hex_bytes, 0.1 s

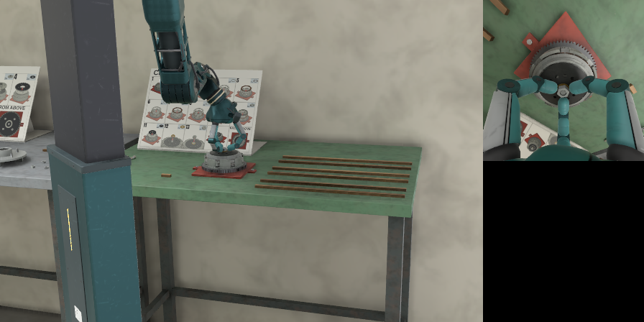R -68 492 1930, 0 100 0, -100 0 0, 23, tips 0 -20 136, 17 10 136, -17 10 136. Base. Camera 1404, -1 26 96, 100 3 0

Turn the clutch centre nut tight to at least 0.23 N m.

802805800800808574D7B800800800800800800800800800800800800
